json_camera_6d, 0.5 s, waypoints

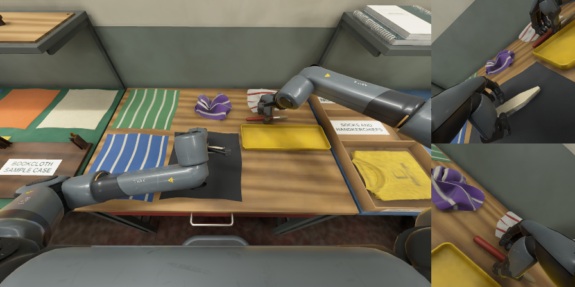R 202 -116 690, 0 57 82, -7 -82 57, 36, tips 17 20 124, 26 73 125, 6 73 125, -15 74 121. L -48 21 605, 0 53 85, 6 85 -52, 7, tips 17 -29 107, 25 -61 109, 6 -45 63, -14 -42 57. Base. Head 0 55. Camera 1302, 0 -57 -82
{"right": {"position": [0.202, -0.116, 0.690], "rotation": [-0.997, 0.060, -0.043, -0.074, -0.817, 0.572], "gripper": 0.036, "thumb": [0.017, 0.020, 0.124], "index": [0.026, 0.073, 0.125], "middle": [0.006, 0.073, 0.125], "ring": [-0.015, 0.074, 0.121]}, "left": {"position": [-0.048, 0.021, 0.605], "rotation": [0.998, -0.051, 0.037, 0.063, 0.849, -0.524], "gripper": 0.007, "thumb": [0.017, -0.029, 0.107], "index": [0.025, -0.061, 0.109], "middle": [0.006, -0.045, 0.063], "ring": [-0.014, -0.042, 0.057]}, "base": [0.000, 0.000, 0.000], "head": [-0.001, 0.959]}

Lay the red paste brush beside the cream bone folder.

{"right": {"position": [0.202, -0.112, 0.696], "rotation": [-0.997, 0.060, -0.043, -0.074, -0.817, 0.571], "gripper": 0.036, "thumb": [0.017, 0.020, 0.124], "index": [0.026, 0.072, 0.125], "middle": [0.006, 0.073, 0.125], "ring": [-0.015, 0.074, 0.121]}, "left": {"position": [-0.048, 0.024, 0.610], "rotation": [0.998, -0.052, 0.037, 0.063, 0.850, -0.523], "gripper": 0.000, "thumb": [0.018, -0.035, 0.105], "index": [0.025, -0.056, 0.107], "middle": [0.006, -0.045, 0.064], "ring": [-0.013, -0.042, 0.057]}, "base": [0.000, 0.000, 0.000], "head": [-0.001, 0.959]}
